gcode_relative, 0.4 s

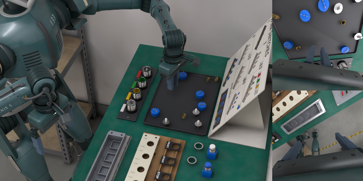R 379 -243 240, 0 0 -100, 0 -100 0, 110. L 452 275 67, 0 0 -100, -6 -100 0, 19. Base. Camera 1076 -783 1195, -44 58 -68, 82 57 -4

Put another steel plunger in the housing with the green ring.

T2 G91 G1 X79.9 Y-25.3 Z0.2
